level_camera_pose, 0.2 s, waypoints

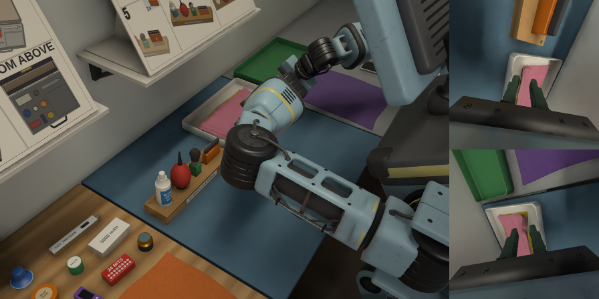R 191 727 1098, -47 82 32, 69 57 -46, 25. L 73 728 915, -48 82 32, -69 -58 44, 24. Base. Camera 1574, 2 66 75, 100 -3 0
R548682525453582532569557454025 L518682479452582532431442544024 B500500500

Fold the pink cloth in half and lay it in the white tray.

R557674520457585530571552452040 L526674472455585529429447546040
